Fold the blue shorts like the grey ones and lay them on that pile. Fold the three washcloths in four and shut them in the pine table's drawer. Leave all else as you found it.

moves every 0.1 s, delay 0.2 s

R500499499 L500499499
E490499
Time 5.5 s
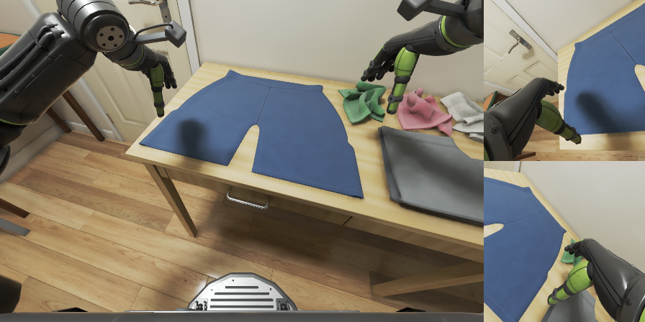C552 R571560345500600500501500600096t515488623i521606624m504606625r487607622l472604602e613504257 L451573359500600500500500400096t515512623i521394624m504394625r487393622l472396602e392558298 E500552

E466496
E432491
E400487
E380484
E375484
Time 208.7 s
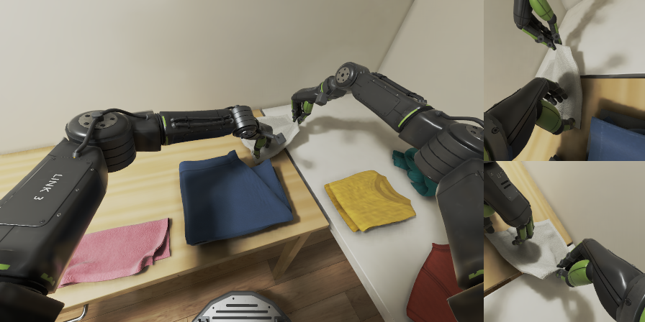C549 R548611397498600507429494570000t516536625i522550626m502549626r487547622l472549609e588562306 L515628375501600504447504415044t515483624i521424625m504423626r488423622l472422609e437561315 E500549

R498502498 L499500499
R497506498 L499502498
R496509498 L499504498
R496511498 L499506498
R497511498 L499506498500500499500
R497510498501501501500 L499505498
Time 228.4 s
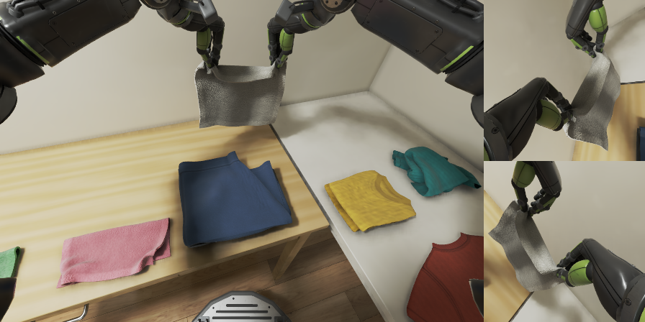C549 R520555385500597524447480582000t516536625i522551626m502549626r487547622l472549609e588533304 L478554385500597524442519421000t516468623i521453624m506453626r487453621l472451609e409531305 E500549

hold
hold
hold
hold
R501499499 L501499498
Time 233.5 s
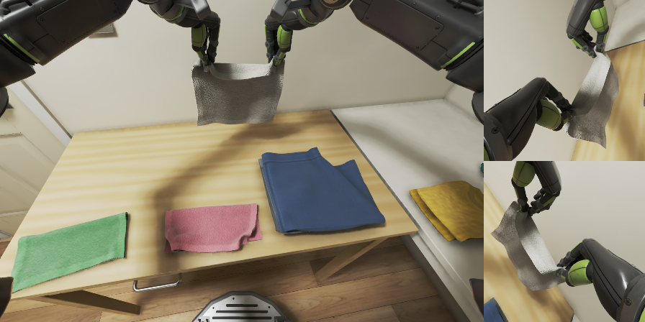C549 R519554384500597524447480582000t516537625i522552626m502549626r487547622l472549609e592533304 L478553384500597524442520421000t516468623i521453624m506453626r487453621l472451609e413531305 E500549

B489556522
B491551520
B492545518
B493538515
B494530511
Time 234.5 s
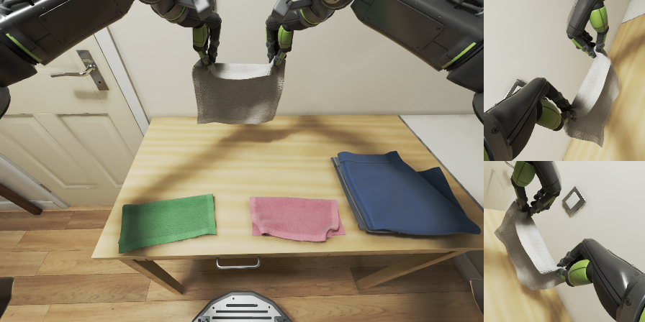C549 R520554384500597524447480582000t516537625i522552626m502549626r487547622l472549609e589533304 L478553384501597524442520421000t516468623i521453624m506453626r487453621l472451609e411531305 E500549

hold
hold
hold
hold
hold
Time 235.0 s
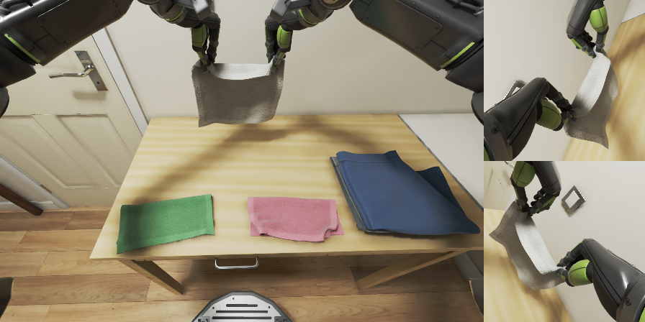C549 R519554384500597524447480582000t516537625i522552626m502549626r487547622l472549609e588533304 L478553384500597524442520421000t516468623i521453624m506453626r487453621l472451609e409531304 E500549

hold
hold
hold
hold
hold
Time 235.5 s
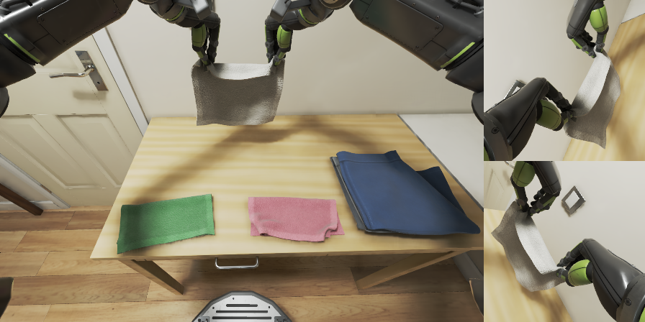C549 R520554384500597524447480582000t516537625i522552626m502549626r487547622l472549609e588533304 L478553384500597524442520421000t516468623i521453624m506453626r487453621l472451609e409531304 E500549

hold
hold
hold
hold
hold
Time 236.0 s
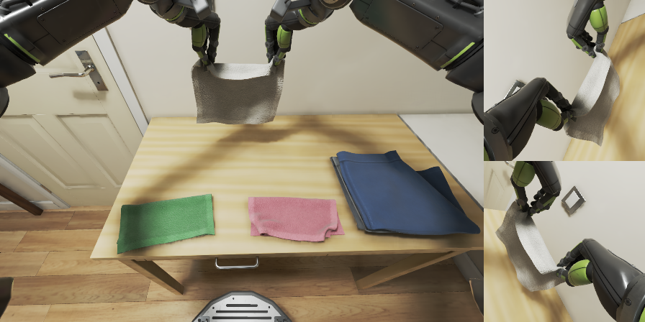C549 R520554384500597524447480582000t516537625i522552626m502549626r487547622l472549609e588533304 L478553384500597524442520421000t516468623i521453624m506453626r487453621l472451609e409531304 E500549

hold
hold
hold
hold
hold
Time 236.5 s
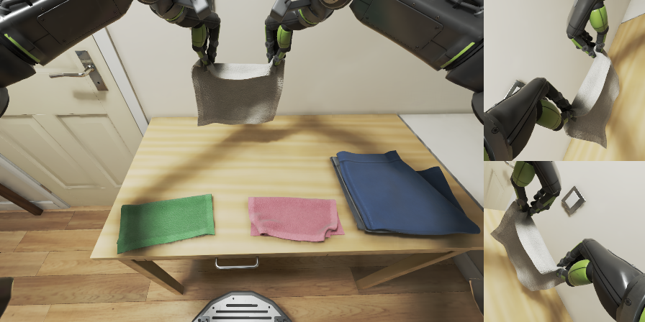C549 R520554384500597524447480582000t516537625i522552626m502549626r487547622l472549609e588533304 L478553384500597524442520421000t516468623i521453624m506453626r487453621l472451609e409531304 E500549

hold
hold
hold
hold
hold
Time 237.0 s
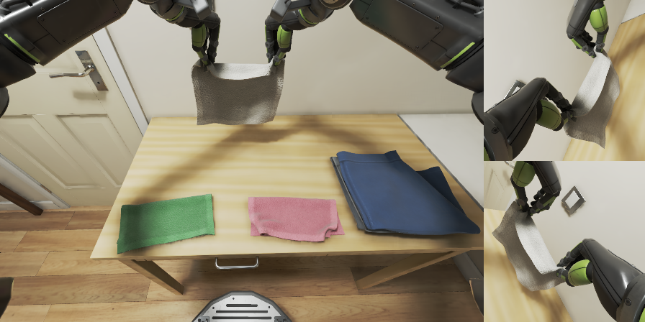C549 R520554384500597524447480582000t516537625i522552626m502549626r487547622l472549609e588533304 L478553384500597524442520421000t516468623i521453624m506453626r487453621l472451609e409531304 E500549

hold
hold
hold
hold
hold
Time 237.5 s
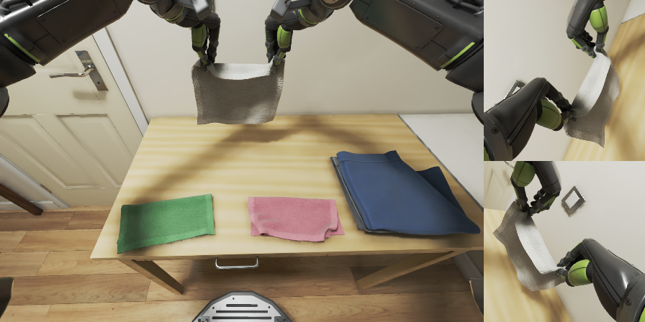C549 R520554384500597524447480582000t516537625i522552626m502549626r487547622l472549609e588533304 L478553384500597524442520421000t516468623i521453624m506453626r487453621l472451609e409531304 E500549

hold
hold
hold
hold
hold
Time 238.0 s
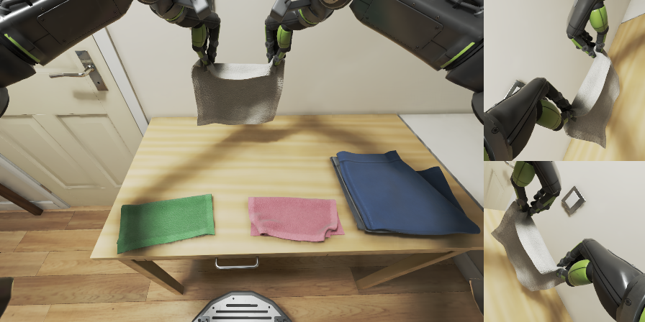C549 R520554384500597524447480582000t516537625i522552626m502549626r487547622l472549609e588533304 L478553384500597524442520421000t516468623i521453624m506453626r487453621l472451609e409531304 E500549

R500501492 L500502492
R500504485 L500505486
R500508479499500500500 L500508479499500500500
R499511475 L500511475
R500513474499500500500 L499513475499500500500
R500513475499500500500 L500514476499500500500
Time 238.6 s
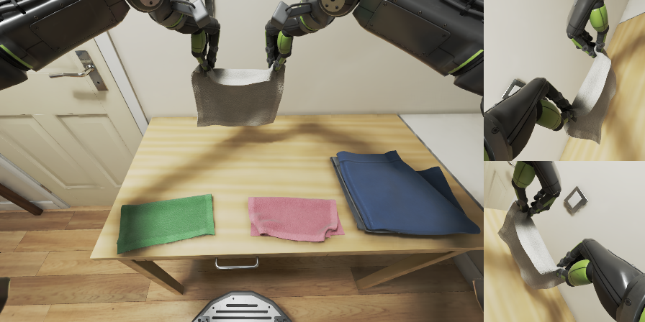C549 R519556379500597524447480583000t516537625i522552626m502549626r487547622l472549609e591534303 L478555379500597524442520421000t516468623i521453624m506453626r487453621l472451609e405532303 E500549

R500514476498499500500 L500515476498499500500
R500515477 L500516477
R500516477499500500500e510503494 L500516477e491503494
R500516477499500500500 L500516477499500500500e491502494
R500516477498500500500 L500516477498500500500
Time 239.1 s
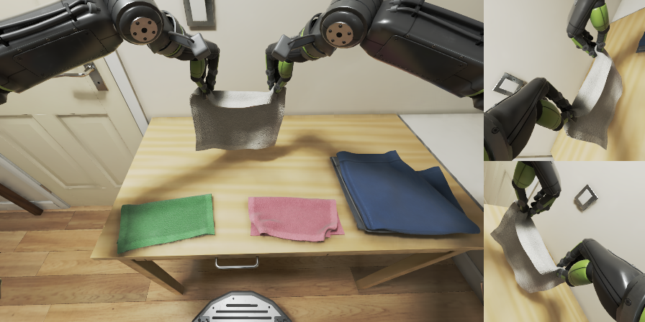C549 R519564367500598522447481583000t516537625i522552626m502549626r487547622l472549609e598537299 L478564367500598522443518420000t515468623i521453624m506453626r487453621l472451609e398535299 E500549

R500518477 L500519477
R500520477498500500500 L500520477498500500500
R500521478498500500500 L500520478
R500521481498500500500 L500520481498500500500
R500520486498499500500 L500520487
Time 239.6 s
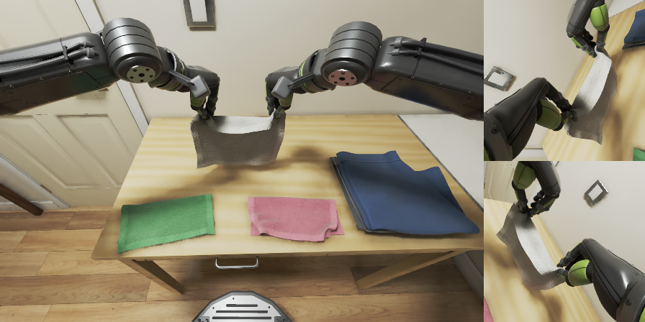C549 R519576353500598519447483583000t516537625i522552626m502549626r487547622l472549609e604541296 L478575353500598519443516419000t515468623i521453624m506453626r487453621l472451609e392539296 E500549

R500519497497499499500 L500520497497500501500
R500518508496500499500 L500518508496500501500
R500517519496500500500 L500517518496500500500
R500517524496500500500e491506508 L500517524496500500500e508506508
R500517524497500500500e490505508 L500518524497500500500e510505509
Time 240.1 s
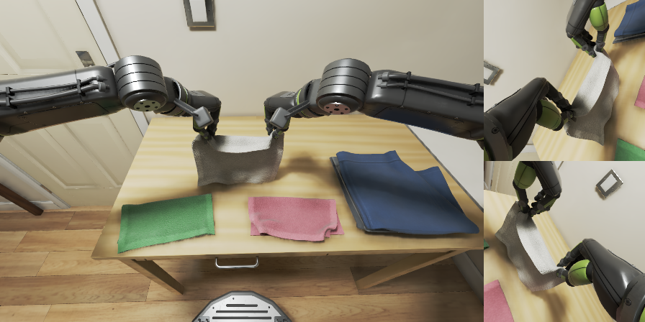C549 R519586351500599515447487584000t516537625i522552626m502549626r487547622l472549609e604545296 L478585351500599515443512419000t516468623i521453624m506453626r487453621l472451609e392543297 E500549

R500517522498500500500 L500517522498500500500
R500518519498500500500 L500517519498500500500
R500518518 L500518518
R500518518499500500500 L500518518499500500500
R500518519 L500518519
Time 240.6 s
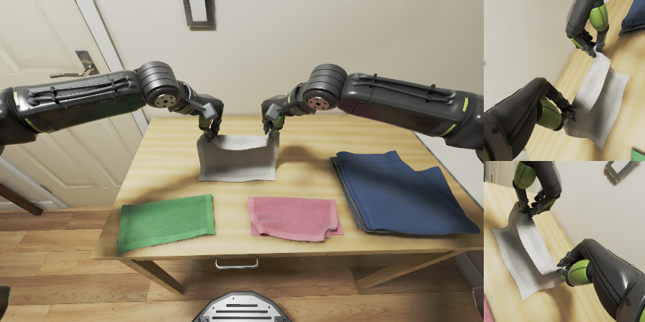C549 R519597364500600508447493584000t516537625i522552626m502549626r487547622l472549609e598550301 L478596364500600508443507418000t516468623i521453624m506453626r487453621l472451609e398548302 E500549

R500518519 L500518519
R501518519500500500500 L500518519500500500500
R500518519 L500518519
R500517519 L500517519500500500500
R500516518 L499515517
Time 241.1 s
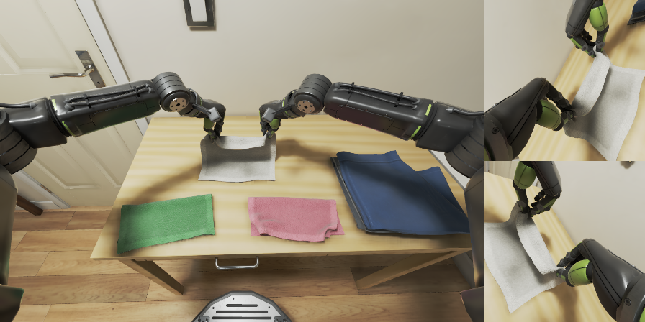C549 R519607374500600507447494584000t516537625i522552626m502549626r487547622l472549609e594555304 L478606374500600507443505418000t516468623i521453624m506453626r487453621l472451609e403553305 E500549

R500513516e487507506 L500513515
R500510511e490503505 L500510512
R500507508 L500507508e509505504
R501503503500501500500 L500504503e505501502
R500498501
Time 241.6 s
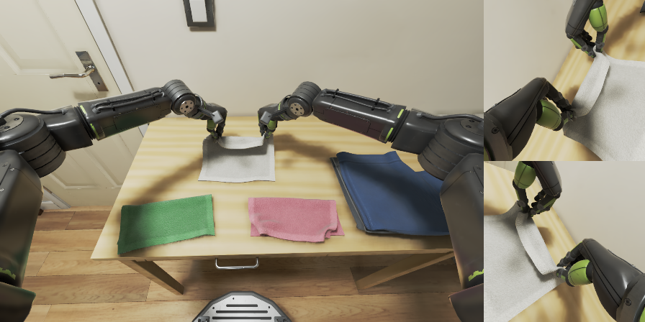C549 R519615383500600507446494584000t516537625i522552626m502549626r487547622l472549609e587559307 L478615383500600506443505418000t516468623i521453624m506453626r487453621l472451609e409558308 E500549

R500500498
hold
hold
hold
R500499494 L499499495
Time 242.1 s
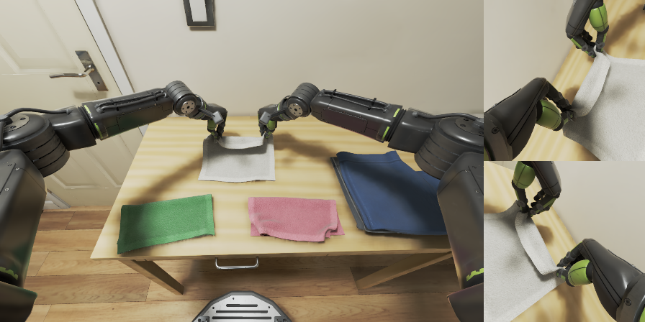C549 R519616384500600507447494585000t516537625i522552626m502549626r487547622l472549609e587559307 L478616384500600507443505418000t516468623i521453624m506453626r487453621l472451609e410558308 E500549

R499499489 L499499490499501500500
R499498485499500500500 L499499485
R499498482498500500500 L499499482499502500500
R499499480498499500500 L498500481498502500500
R499500480498499500500 L498501482497502500500
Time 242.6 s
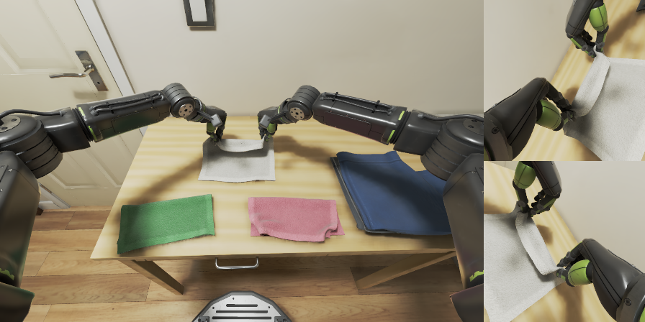C549 R519616379500600505447495585000t516537625i522552626m502549626r487547622l472549609e590559306 L477616379500600506441505419000t516468623i521453624m506453626r487453621l472451609e407558306 E500549

R499501481497500500500 L498502482496501500500
R498503481495500500500 L499503481496500500500
R498505481495500500500 L499505481496500500500
R498506482495500500500 L499506482495500500500
R498507482495500500500 L499507482495500500500e495499497
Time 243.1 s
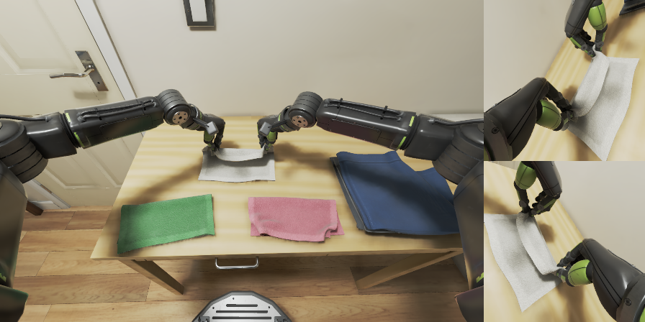C549 R518618369500600499447501585000t516537625i522552626m502549626r487547622l472549609e593559304 L476618369500600499440499420000t516468623i521453624m506453626r487453621l472451609e402558304 E500549

R499508481495500500500 L499507481495500500500
R499508479495500500500e503501498 L499507480495500500500
R500507480495500500500 L499507480495500500500
R500509486496500500500 L499509485496500500500
R500511492497500500500 L500511492497500500500
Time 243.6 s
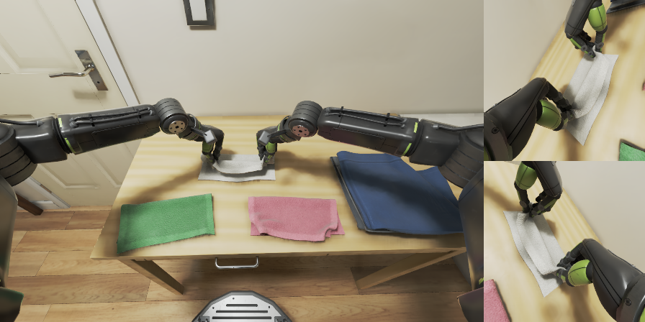C549 R517622359500600491447507584000t516537625i522552626m502549626r487547622l472549609e595560303 L476622360500600491440493420000t516468623i521453624m506453626r487453621l472451609e400558303 E500549

R500511499500500500500 L501511500500500500500
R500512504502500500500 L501511504502500500500
R500510506503500500500 L500510505503500500500
R500506505 L500507505503500500500
R500503503502500500500 L499504503t504467485
